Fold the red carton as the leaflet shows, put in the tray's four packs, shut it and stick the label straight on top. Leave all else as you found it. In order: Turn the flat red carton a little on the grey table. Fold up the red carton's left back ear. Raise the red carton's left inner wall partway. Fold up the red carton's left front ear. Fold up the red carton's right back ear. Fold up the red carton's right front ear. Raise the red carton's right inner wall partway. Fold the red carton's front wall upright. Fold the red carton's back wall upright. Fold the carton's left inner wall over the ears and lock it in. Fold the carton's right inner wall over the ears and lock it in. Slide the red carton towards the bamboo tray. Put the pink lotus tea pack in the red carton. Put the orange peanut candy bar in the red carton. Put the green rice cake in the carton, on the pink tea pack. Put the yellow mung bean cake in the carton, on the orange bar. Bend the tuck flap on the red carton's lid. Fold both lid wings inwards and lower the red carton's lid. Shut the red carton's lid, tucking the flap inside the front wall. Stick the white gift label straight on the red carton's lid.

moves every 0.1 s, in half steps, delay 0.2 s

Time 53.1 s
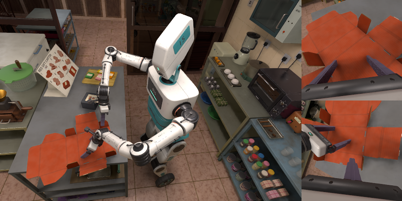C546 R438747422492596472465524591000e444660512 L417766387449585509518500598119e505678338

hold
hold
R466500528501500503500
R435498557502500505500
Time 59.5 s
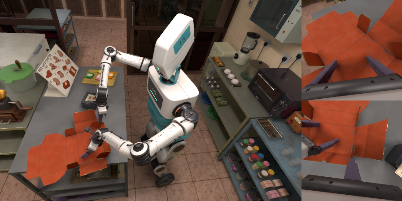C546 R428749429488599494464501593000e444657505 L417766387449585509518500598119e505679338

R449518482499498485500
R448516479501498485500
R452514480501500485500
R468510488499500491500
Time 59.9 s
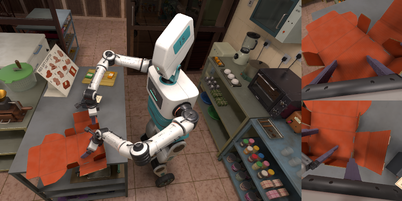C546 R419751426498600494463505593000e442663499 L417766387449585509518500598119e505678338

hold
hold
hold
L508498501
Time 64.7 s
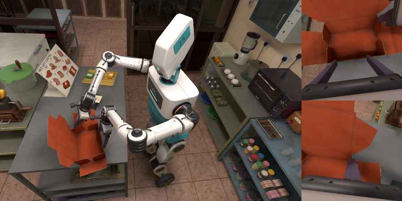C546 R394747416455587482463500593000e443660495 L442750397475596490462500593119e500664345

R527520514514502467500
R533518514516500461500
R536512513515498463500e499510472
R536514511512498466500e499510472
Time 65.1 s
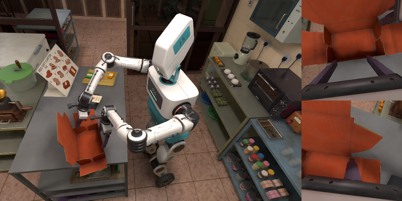C546 R398749419471595489463500593000e443661493 L441750397475596490462500593119e500664345

R535518510511500470500
R531520509509500476500
R525518507506500483500
R519518505507500488500
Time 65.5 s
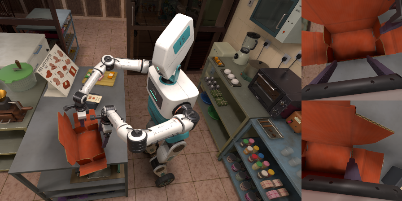C546 R406751421492600496463500593000e443664488 L441750397475596490462500593119e500664345

R514518503506500489500
R508518501
R504518501502500494500
R500516500
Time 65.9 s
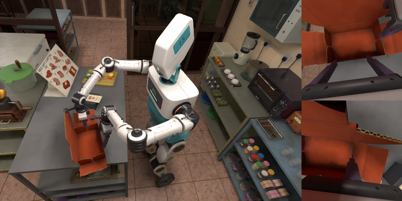C546 R410753422499600500463500593000e443666487 L441750397475596490462500593119e500664345

hold
hold
hold
R497516501 L503504491502500494460
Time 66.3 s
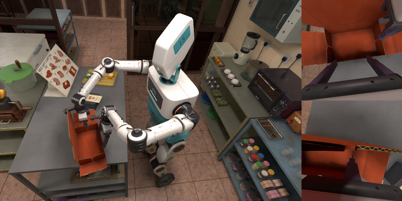C546 R410753422500600500463500593000e443666486 L442750397475596490462500593119e500664345

R496520501 L505478481502500494460
R496522501 L501460451504502499460e529476461
R496524501 L499460425506502502500e547474440
R496526501 L501472398506500502500e563488427
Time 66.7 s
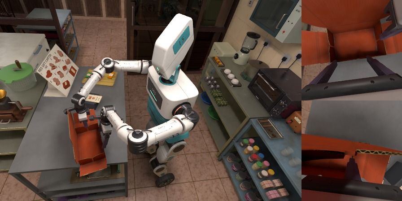C546 R410754422500600500463500593000e443666486 L443744390476597492463499593119e503661341

L504480384506500502500e571496426
L503482380506500502460e576498432
L503484380505500504460e574500442
L507486381507500505460e577506447
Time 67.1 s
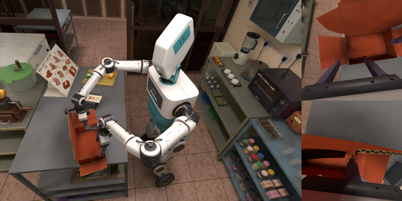C546 R410754422500600500463500593000e443666486 L444739365474596497463493593079e518659325

L512490383509500503460e582512451
L524498387517498506460e589524454
L529508396523498508500e593530459
L524528422528500510500e583532470
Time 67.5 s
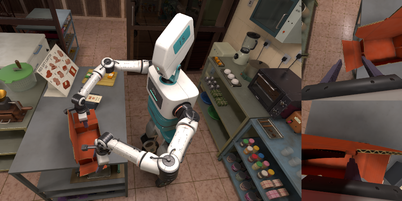C546 R410754422500600500463500593000e443666486 L448737343470595504463485592079e536662314

L514548456530500511467e557538482
L498550493526500511500
L486540522522500510500
L478518543519500507500
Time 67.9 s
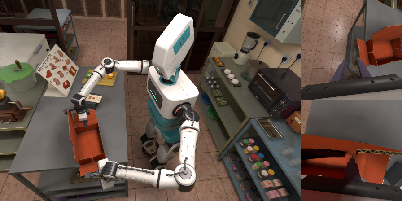C546 R410754422500600500463500593000e443666486 L451745334462589526466460585034e550670309

L474502554513500505500
L472496560511500504500
L472496560509500503500
L474500559506500502500
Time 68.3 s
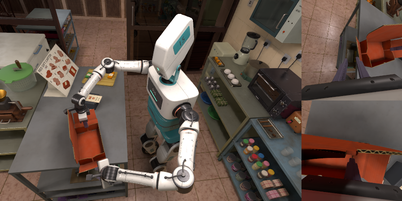C546 R410754422500600500463500593000e443666486 L447746344458584534468451581034e547673310

L475502557504500501500
L475502553500500500500e462490512
L476504549496500499500
L479504541
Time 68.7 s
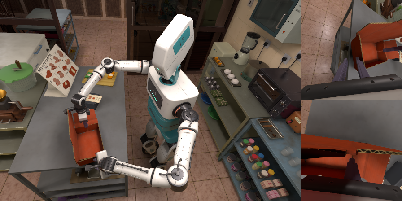C546 R410754422500600500463500593000e443666486 L442745356457583536468449580033e541673312

L483510534
L485516531
L485524529
L486530527499502497500
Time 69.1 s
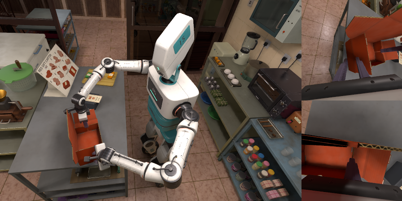C546 R410754422500600500463500593000e443666486 L439746364457583535468450580033e535672314

L487532525497502497500
L491528520486500491500
L493520514475500487500
L495518509467500486500e443462535
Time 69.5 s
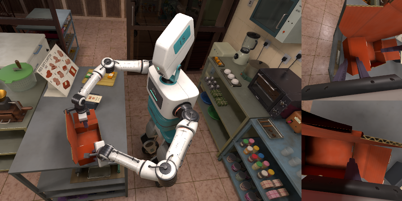C546 R410754421500600500463500593000e443666486 L437750369459586532467454582033e529673317

L496520505463500485500
L497520503462500482500
L497520501464500483500
L498524499469500487500
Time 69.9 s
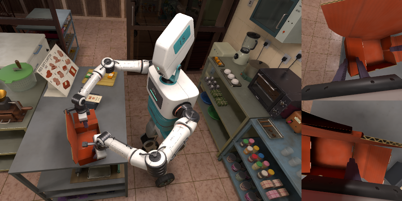C546 R410754421500600500463500593000e443666486 L436751371469595506463483592034e517665325

L501530498474500489500
L503538497484500492500
L506544496
L507546492
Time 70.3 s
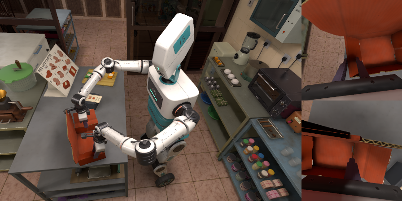C546 R410754422500600500463500593000e443666486 L436755371475596491463498593034e508664333

L504542489e497510503
L503534486e500506500
L501524485e501508498
L502516488e501506498
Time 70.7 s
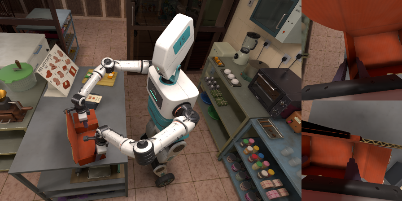C546 R410754422500600500463500593000e443666486 L438763370475596491463499593034e508667334

Le501508498
hold
hold
L496498499499500497466
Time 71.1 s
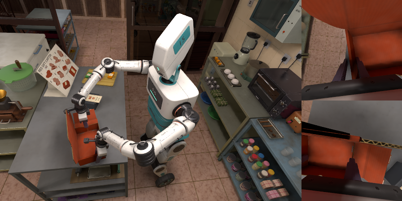C546 R410754422500600500463500593000e443666486 L438764369475596491463499593034e508668333

L496494499
L494492498500500500500
L495492496
hold
